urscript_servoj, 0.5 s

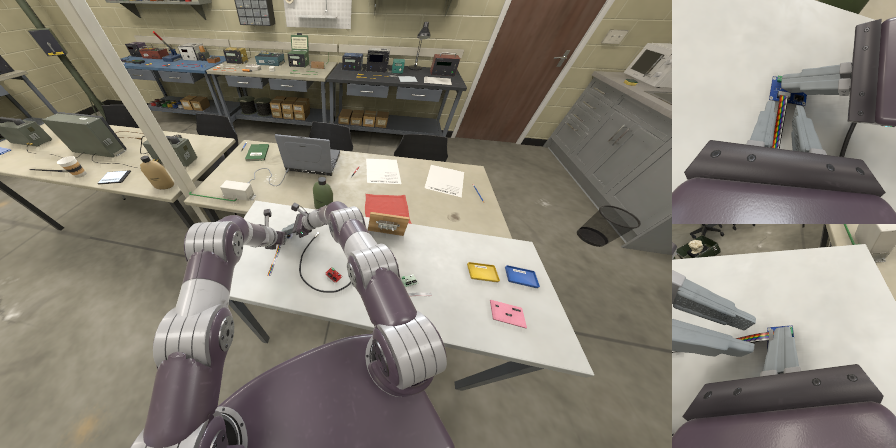R joints 4 83 5 48 80 48 52, 681 -70 21, 42 71 -57, 88 -46 7, 0. L joints -19 71 -7 81 99 7 72, 640 -37 36, 52 -30 -80, -51 -86 0, 26. Torso joints 762. Base. Camera 9 -30 776, 62 -25 -74, -38 -92 0
servoj([0.0724, 1.4445, 0.0822, 0.8453, 1.3889, 0.8441, 0.8991]) # right
rq_move(255) # right
servoj([-0.3265, 1.2425, -0.1213, 1.4056, 1.7202, 0.1234, 1.2531]) # left
rq_move(183) # left
set_torso([0.762])
set_base([0.000, 0.000, 0.0000])

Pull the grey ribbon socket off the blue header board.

servoj([0.0657, 1.4916, 0.0663, 0.8114, 1.3578, 0.8271, 0.9344]) # right
servoj([-0.3259, 1.3752, -0.2137, 1.2931, 1.1280, 0.1426, 1.8551]) # left
set_torso([0.761])
set_base([0.000, 0.000, 0.0001])
